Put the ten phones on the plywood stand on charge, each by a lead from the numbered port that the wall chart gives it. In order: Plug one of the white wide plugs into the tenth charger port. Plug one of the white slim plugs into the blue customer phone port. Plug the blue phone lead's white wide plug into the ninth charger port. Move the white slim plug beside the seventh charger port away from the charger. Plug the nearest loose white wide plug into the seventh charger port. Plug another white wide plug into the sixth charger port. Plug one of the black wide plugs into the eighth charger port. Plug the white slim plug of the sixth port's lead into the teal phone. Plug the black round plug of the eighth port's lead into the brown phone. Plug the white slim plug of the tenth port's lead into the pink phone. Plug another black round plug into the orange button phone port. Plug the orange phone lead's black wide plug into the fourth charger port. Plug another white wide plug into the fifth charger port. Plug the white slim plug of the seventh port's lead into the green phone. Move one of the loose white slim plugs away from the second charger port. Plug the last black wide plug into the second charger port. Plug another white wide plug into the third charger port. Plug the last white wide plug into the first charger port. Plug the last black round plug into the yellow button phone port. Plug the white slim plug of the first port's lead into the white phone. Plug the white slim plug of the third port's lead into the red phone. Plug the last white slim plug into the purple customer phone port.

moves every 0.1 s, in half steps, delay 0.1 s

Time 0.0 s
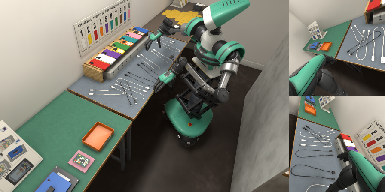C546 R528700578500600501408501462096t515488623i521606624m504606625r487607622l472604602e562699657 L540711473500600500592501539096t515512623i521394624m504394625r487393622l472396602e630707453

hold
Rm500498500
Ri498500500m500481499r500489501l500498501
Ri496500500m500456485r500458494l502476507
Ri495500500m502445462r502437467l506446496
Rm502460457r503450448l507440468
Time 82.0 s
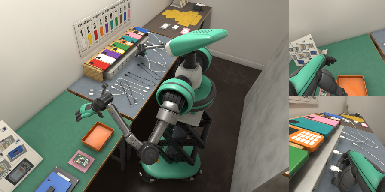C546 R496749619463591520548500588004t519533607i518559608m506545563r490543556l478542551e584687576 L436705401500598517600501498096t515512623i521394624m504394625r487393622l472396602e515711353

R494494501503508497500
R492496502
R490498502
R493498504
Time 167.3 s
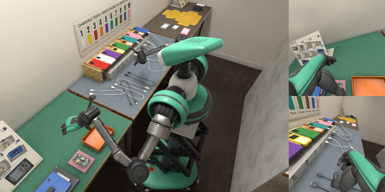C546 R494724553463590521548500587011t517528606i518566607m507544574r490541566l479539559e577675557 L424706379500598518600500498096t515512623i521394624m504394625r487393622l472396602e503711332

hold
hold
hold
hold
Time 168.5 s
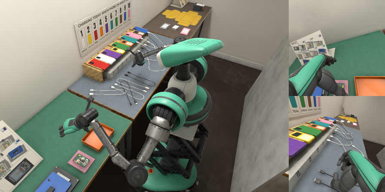C546 R490729553463591521549500587011t517528606i518566607m507544574r490541566l479539559e573676553 L423705377500598517600501498096t515512623i521394624m504394625r487393622l472396602e501711328

R444592531
R447586528e451526485
R462562520
R478534512
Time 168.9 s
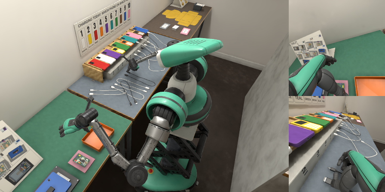C546 R479747559463591521549500587011t517528606i518566607m507544574r490541566l479539559e563682550 L423706377500599517600500498096t515512623i521394624m504394625r487393622l472396602e501711328

R491514504
R498504500
hold
hold
hold
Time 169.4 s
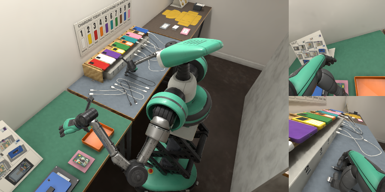C546 R477750560463590521549500587011t517528606i518566607m507544574r490541566l479539559e560684549 L423706377500598517600501498096t515512623i521394624m504394625r487393622l472396602e501711328

hold
hold
R500500498
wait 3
R505502505494500501500t500501500i500499500
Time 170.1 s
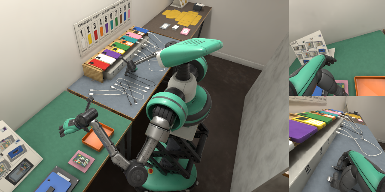C546 R477750560463590521549500587011t517528606i518566607m507544574r490541566l479539559e560684549 L423706377500598517600500498096t515512623i521394624m504394625r487393622l472396602e501711328

R508506508491500504500t500504499i500497499m500500498r500500498l500501499
R511514512489502507500t500501500i500499500m499500500r500499500l500501500
R514518513489502507500t500503499i500497499m500500499r500500499l500500499
R511520510491502504500t500499501i500501501m500500501r500500501l500500501
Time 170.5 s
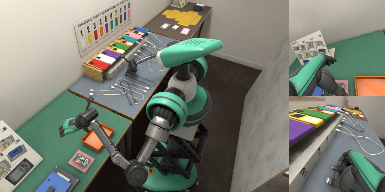C546 R479753561460590515549507587008t517530606i518564607m506544573r490540566l479540559e563684550 L423705377500598517600501497096t515512623i521394624m504394625r487393622l472396602e501711328

R505520505
R503518503
R503512503502500500500
R506506509505500497500
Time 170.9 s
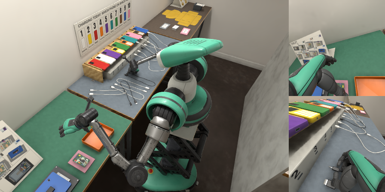C546 R480756562459590513550510586009t517530606i518565608m506544574r490540566l479539560e565685550 L423706377500598517600500498096t515512623i521394624m504394625r487393622l472396602e501711328

R507502513507500496500
R507502513509500496500
R507504511509500494500
R503504505507500494500
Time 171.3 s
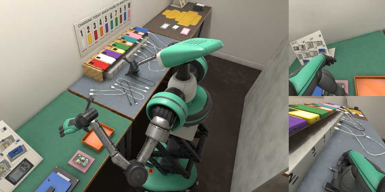C546 R481757565461590518550504587010t518530606i518565608m506544574r490540566l479539560e565686550 L423705377500598517600501498096t515512623i521394624m504394625r487393622l472396602e501711328

R500504502505500497500
R500504500
R500504498
Rt499499500
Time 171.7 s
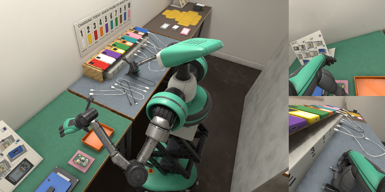C546 R482758566463591521550500587009t518530606i518565608m506544574r490540566l479539560e564686550 L423706377500598517600501497096t515512623i521394624m504394625r487393622l472396602e501711328

Rt499498500
Rt499502501i500497500
R497500497500506500500t499504501i500495500
R497498495500512500500i500495500
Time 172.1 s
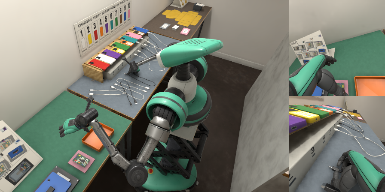C546 R482758566463591521550501586007t518532606i518563608m506544574r490540566l479539560e564686550 L423705377500598517600501497096t515512623i521394624m504394625r487393622l472396602e501711328

R499498494500510500500i501495500
R500498498t501502500i501495500
R500500500i501495500
R500504500t500500498i500497498
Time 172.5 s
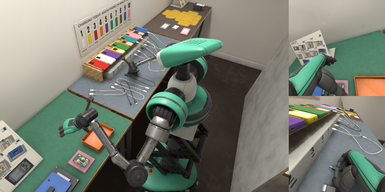C546 R481758565465591523555501583001t518534607i519558609m506544574r490540566l479539560e562687549 L423706377500598517600500498096t515512623i521394624m504394625r487393622l472396602e501711328

R500508500t501507494i502492494m500500498r500500497l500500498
R500508500t502514491i503487491m500500497
R500498500t502516491i503486491m500500497r500500497l501500497e496492501
R500486500t502517491i503484491m500500497r500500497
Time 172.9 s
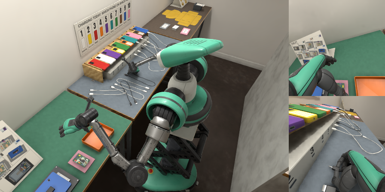C546 R482758565464591523555501583001t518534605i519557607m506544572r490540564l478539558e562687549 L423705377500598517600501497096t515512623i521394624m504394625r487393622l472396602e501711328

R501470504t501517491m500500497l501501498
R503454512m500500497r500500497l501500498
R505440521m500500497r500500497l500500498
R508430533502498500500
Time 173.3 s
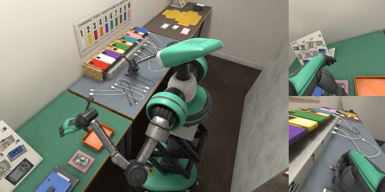C546 R482751567465591523555501583000t517535606i519556608m507544568r491540561l479540555e563684550 L423706377500598517600500498096t515512623i521394624m504394625r487393622l472396602e501711328

R513432552t502517490i503484489m500500497r500501497l500500498
R518442572500496500500
R523454591500494500500i503484489m500500497l500501498e539474509
R524464605500494502500m500501498r499501499e539478507
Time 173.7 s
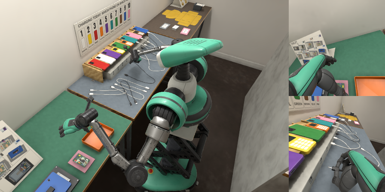C546 R484739577464591522554500584000t517535606i520556608m507544565r491541558l479540553e571679552 L423706377500598517600500497096t515512623i521394624m504394625r487393622l472396602e501711328

R528468611500494502500e536484505
R528470613502494500500e530490503
R526470611502494500500r500501499l500501499e521492501
R522476606500494502500e510494500
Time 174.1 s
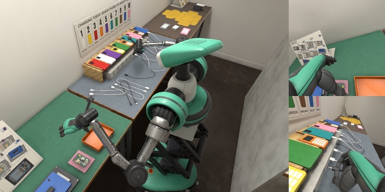C546 R491731604463591521549500587001t517535606i519556608m507545563r490542557l478541552e578675553 L423706377500598517600500498096t515512623i521394624m504394625r487393622l472396602e501711328

R512486590500494502500e496498499
R503496569502496501500e480500501
R495504545
R491506523
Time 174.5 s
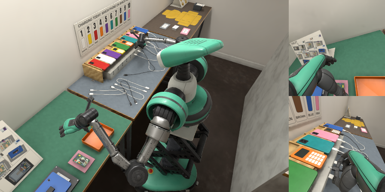C546 R493728621462590519546501589001t517535606i519556608m507545563r490542556l478542551e577674553 L423706377500598517600500498096t515512623i521394624m504394625r487393622l472396602e501711328

R492504508
hold
hold
hold
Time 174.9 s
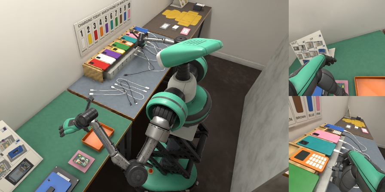C546 R492729623461590520546500589001t517535606i519556608m507545563r490542556l478542551e575675553 L423705377500598517600501497096t515512623i521394624m504394625r487393622l472396602e501711328

R498498500501508496500
R496496501502516491500
R492496500502512493500
R490498502
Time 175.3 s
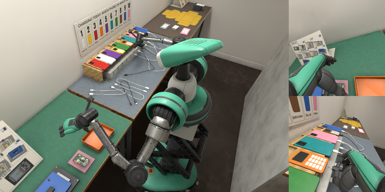C546 R491729624466591523552498585001t517535606i519556608m507545563r490542556l478542551e571675553 L423705377500599517600501498096t515512623i521394624m504394625r487393622l472396602e501711328

R493498504
R495500503
R497502503
R497502503
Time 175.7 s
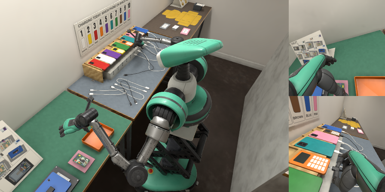C546 R490729624467591523552497585001t517535606i519556608m507545563r490542556l478542551e568675552 L423705377500598517600501498096t515512623i521394624m504394625r487393622l472396602e501711328

R497500503
R496498501
R494498501
R493498504
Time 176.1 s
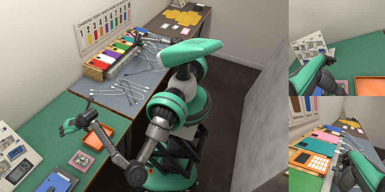C546 R489729625467591524552497585001t517535606i519556608m507545563r490542556l478542551e567676552 L423705377500598517600501497096t515512623i521394624m504394625r487393622l472396602e501711328

R491500504t503516491i503483488r500501500
R490500502
R490500502
hold
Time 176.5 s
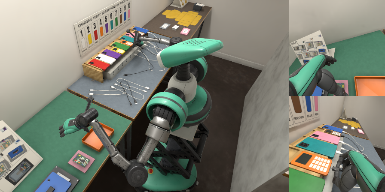C546 R488729625467591524553497585000t516535606i519556608m507545563r490543556l478542551e566676551 L423705377500598517600501497096t515512623i521394624m504394625r487393622l472396602e501711328

R496500501500500500500
R496500501
Rt503512494i502487491
Rt501504498i500495497
R498500500t500499500i499500500
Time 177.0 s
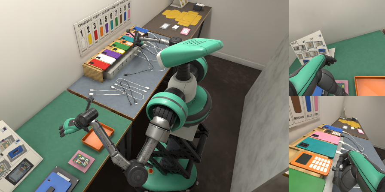C546 R488729625467591524553497585000t516535606i519556608m507545563r490543556l478542551e565676551 L423705377500598517600501497096t515512623i521394624m504394625r487393622l472396602e501711328

Rt500498500i500501500
R502500500t500498500i500502500
R504502499498496500500t500497501i500503500
R505502497498494500500t500495501i499507500m500500502r500499501l500499501
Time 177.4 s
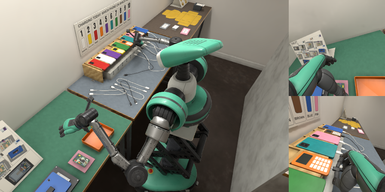C546 R488729625467591524552497585003t516533606i519558608m507545563r490543556l478542551e565676552 L423706377500598517600500498096t515512623i521394624m504394625r487393622l472396602e501711328

R507502496498492500500t501496500m500499505r500500503l500500503
R507504494496490501500t501499500m500498507r500498506l500499503
R507504496496492501500m500499507r500499503l501498505
R505502497499494502500t501501500i500500499m500500506r500497504l501498504
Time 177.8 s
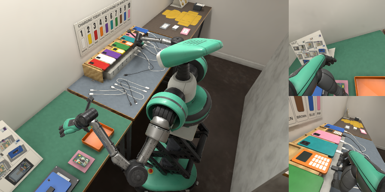C546 R489730625465592520548499588010t516529606i518565608m507544568r490542559l478541554e569676552 L423706377500598517600501498096t515512623i521394624m504394625r487393622l472396602e501711328

Rt501500500r500498504l500500503
Rl500500502
Rl500500502
Rr500501501
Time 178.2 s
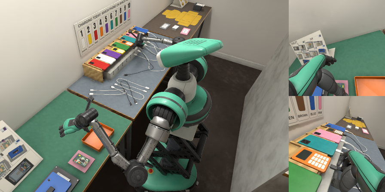C546 R490730624463591518545500589009t517530606i518565608m507544574r490539565l478539558e571676553 L423706377500598517600501498096t515512623i521394624m504394625r487393622l472396602e501711328

Rt500503500i500498500r500501501
Rt500505500i500495500
hold
R501500498500500498500i500495500
Ri501495500
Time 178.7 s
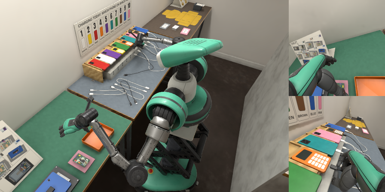C546 R490730624463591518545500589004t517533607i518561608m507544574r490540566l478539559e571676553 L423706377500598517600501498096t515512623i521394624m504394625r487393622l472396602e501711328

Rt500501500i501495500
Rt500498500i500499500
Rt501505496i501495496m500500499r500500499l501500499
R498498500t501512493i502489493m500500497r500500497l501500497
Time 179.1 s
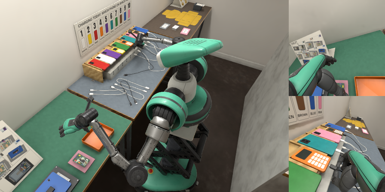C546 R490730624464592518545500589002t517534607i519557608m507544574r490540566l478539559e571676553 L423706377500598517600501497096t515512623i521394624m504394625r487393622l472396602e501711328

R497498503t502517490i503486490
Rt502515492i503486492m500500497r500500497
R496500501t503516492i503485492m500500497r500500497l500500498
Rm500500497l500500498
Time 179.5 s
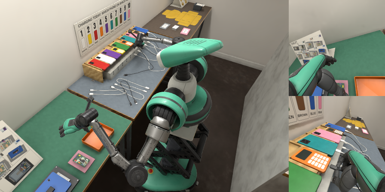C546 R490730624464592518545500589000t517536605i519556606m507544571r490540563l479539556e571676552 L423705377500598517600501497096t515512623i521394624m504394625r487393622l472396602e501711328

Rt503516491m500500497r500500497l500501498
Ri503486491m500500497r500500497l501501498
hold
R494496501496504493500m500500497r499501498l500501498
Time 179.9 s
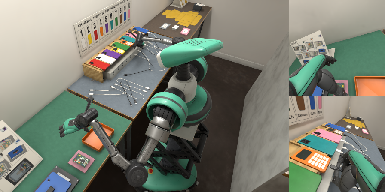C546 R490730624464592518545500589000t517536606i519555607m507544567r491540559l479540554e571676552 L423705377500598517600501497096t515512623i521394624m504394625r487393622l472396602e501711328

R492494502492506485500
R490496500496508491500
R490498502500508500500m500501499r500501499l500501499
R491496504499506496500
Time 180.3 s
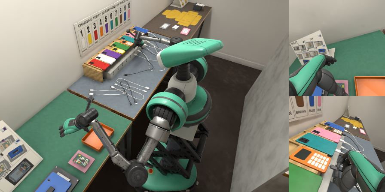C546 R490730624471594516549500587000t516536606i519555607m507544564r490541557l478541552e566676552 L423705377500598517600501497096t515512623i521394624m504394625r487393622l472396602e501711328

R488496503496502491500
R488498501498500499500t505516490r500502499
R488500501504500509500
R486500503504500507500
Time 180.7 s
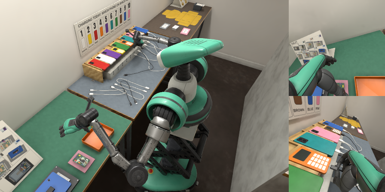C546 R490729624473595516551500586000t515536606i519555607m507545563r490542556l478542551e563676551 L423705377500598517600501497096t515512623i521394624m504394625r487393622l472396602e501711328

R486498503500498500500
R484498504
R484498504
R483498504
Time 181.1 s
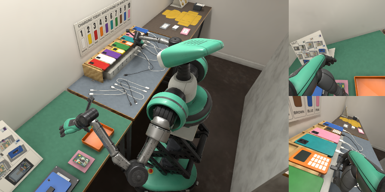C546 R489729625471594517551500586000t515536605i519555607m507545563r490543556l478542551e563676551 L423705377500598517600501497096t515512623i521394624m504394625r487393622l472396602e501711328

R486500503
hold
hold
hold
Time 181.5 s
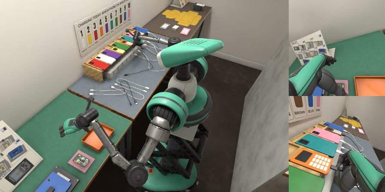C546 R489729625471594517551500586000t515536605i519555607m507545563r490543556l478542551e562676551 L423705377500598517600501497096t515512623i521394624m504394625r487393622l472396602e501711328

R492500500t505513493i502489494
R496500499t502504498i501496498
R498500500t500499500i499500500
R500500500t499499500i499501500
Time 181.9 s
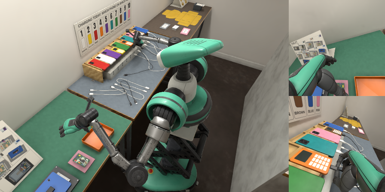C546 R489729625471594517551500586000t515535606i520556607m507545563r490543556l478542551e563676551 L423705377500598517600501498096t515512623i521394624m504394625r487393622l472396602e501711328

Rt500498500i500501499
R500498500t500498500i500502500
R503490497t501494500i499507499m500500502r500499501l500499501
R507484494t502492500i499509500m500499505r500499502l500500503
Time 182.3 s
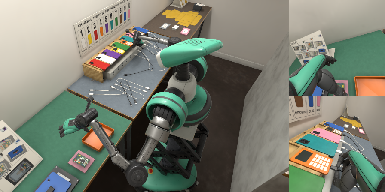C546 R489729625471594517550500586004t515533606i519558607m507545563r490543556l478542551e563676551 L423706377500598517600500498096t515512623i521394624m504394625r487393622l472396602e501711328

R508478484500498500500t502495500i499506500m500500506r500498506l500499504
R502476468500494500500t501500500m499500506r500499504l501498506e529484507
R495482439500488500500i500500501m499500505r500499507l501497504e539486507
R486494411500478502500t501501501m500499504l500500502e547494507
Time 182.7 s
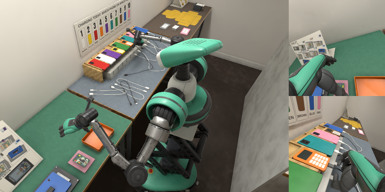C546 R490725620470594517548499588012t517527606i518566607m506544570r490541561l478540557e568674552 L423706377500598517600500498096t515512623i521394624m504394625r487393622l472396602e501711328

R480514394501468504500t501500500m500499503r500499503l500500502e551500506
R480534387499462504500m500500502r500500501
R480548386499458504500r500500501
R480552386499454504500
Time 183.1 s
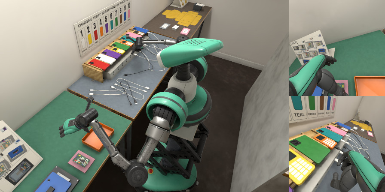C546 R485729597465593510526499597011t517528606i518566608m506543574r490540565l478540559e578674553 L423706377500598517600500497096t515512623i521394624m504394625r487393622l472396602e501711328

R479554384499454504500
R479552384497454505500
R480552386497454505500e510508500
R480550394497458505500e502506500
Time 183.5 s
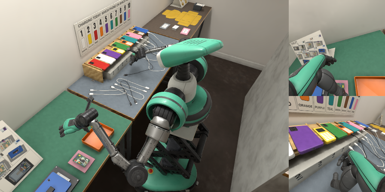C546 R480740571461592497492500600012t517528606i518566608m506544574r490540566l478540559e584677553 L423705377500598517600501497096t515512623i521394624m504394625r487393622l472396602e501711328

R478542411499466504500
R478536427499476502500
R481526449498484500500
R486514470498492500500
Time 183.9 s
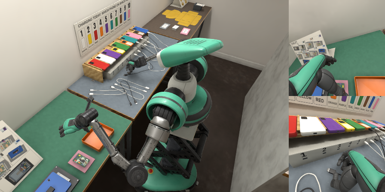C546 R475749553460591487470500595012t517528606i518566608m506544574r490540566l478540559e582679553 L423706377500598517600501498096t515512623i521394624m504394625r487393622l472396602e501711328

R493506487
hold
hold
R501502504
R500506508
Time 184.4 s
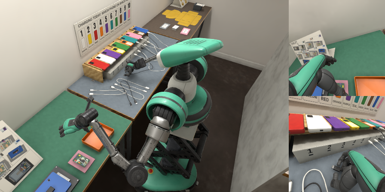C546 R474750550461591486468501595012t517528606i518566608m506544574r490540566l478540559e580680553 L423706377500598517600501497096t515512623i521394624m504394625r487393622l472396602e501711328

R501512512500498502500
R501518514
R501522514500500500500
R500522510
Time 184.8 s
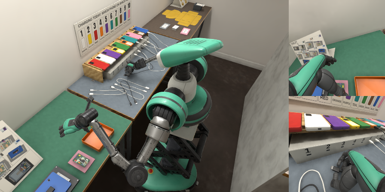C546 R474753553460591486467500594012t517528606i518566608m506544574r490540566l478540559e581681553 L423706377500598517600500498096t515512623i521394624m504394625r487393622l472396602e501711328

R499520504
R500518502
R502512500
R500506500
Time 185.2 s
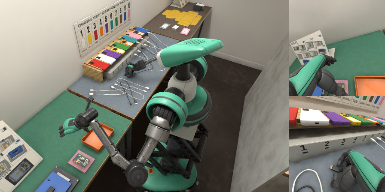C546 R474757554460591486467500595012t517528606i518566608m506544574r490540566l478540559e579683552 L423706377500598517600500498096t515512623i521394624m504394625r487393622l472396602e501711328

hold
Ri499500500
R500502500
Rt500500501
Rt500503500i500498500
R500500500t500505500i501495500
R500498500500502500500
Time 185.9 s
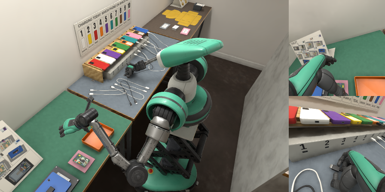C546 R474758554460591486467500594011t518528606i517565608m506544574r490540566l478540559e579683552 L423706377500598517600501498096t515512623i521394624m504394625r487393622l472396602e501711328

Ri501495500
Rt500502500i500495500
R500500500t500500499i500497498
R500504500t501507496i501492495m500500497r500500497l501500498
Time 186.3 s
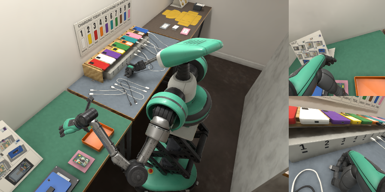C546 R474758554460591486468500595005t517532606i518560608m506544574r490540566l478540559e579683552 L423706377500598517600500498096t515512623i521394624m504394625r487393622l472396602e501711328

R500508500t502514492i503487491
Rt502515492i503486491m500500497r500500497l501500497
R500498500t501517491i503484491m500500497r500500497
R500486502500502500500m500500497l500500498
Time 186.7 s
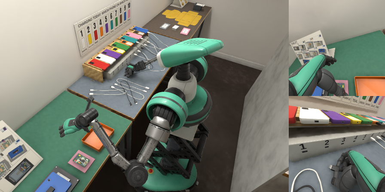C546 R474758554460591487468500595004t519533605i519560607m506544572r490540564l479540558e579683552 L423705377500598517600501497096t515512623i521394624m504394625r487393622l472396602e501711328

R503472512500508500500m500500497r500500497l500500498
R508462523500514500500m500500497r500500497l500500498e507482502
R513458542500526500500e505480503
R519458559500538500500m500500497r500501497l500501498
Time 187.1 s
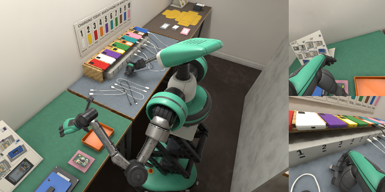C546 R475753557459591489473500596004t518533606i518560608m506544567r491540560l479540554e580681553 L423705377500598517600500498096t515512623i521394624m504394625r487393622l472396602e501711328

R521468569500548500500
R522480571500554500500m500500497l500501498
R519494569500558500500i504483490m500501498r499501499
R517502568500556498500
